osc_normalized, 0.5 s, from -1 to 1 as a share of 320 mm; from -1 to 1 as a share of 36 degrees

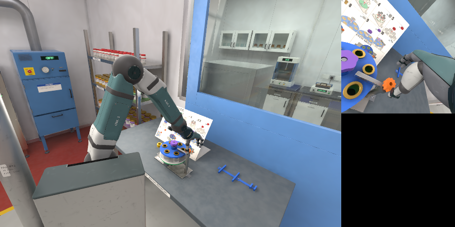R 217 -467 179, 3 -10 -99, 29 -95 10, 79, tips 6 -1 123, 22 93 126, 4 93 125. Base. Camera -458 -57 729, 85 -33 -40, -34 -94 5

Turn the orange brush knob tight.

[0.046, -0.051, 0.000, 0.000, 0.002, 0.038, -0.58, 0.020, 0.011, 0.001, 0.000, 0.000, 0.000, 0.000, 0.000, 0.000, 0.001, 0.000, 0.003]
